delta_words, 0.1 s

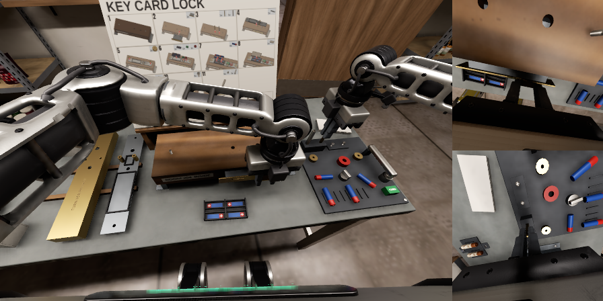R 303 393 364, 0 100 0, 13 0 -99, 5. L 99 402 212, 0 100 1, 99 0 12, 26. Base. Head -1 53. Camera 467, 0 80 60, 100 0 0

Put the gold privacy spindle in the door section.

R right 0 close 4 L left 2 away 14 tipleft 1 close 26 B500500500
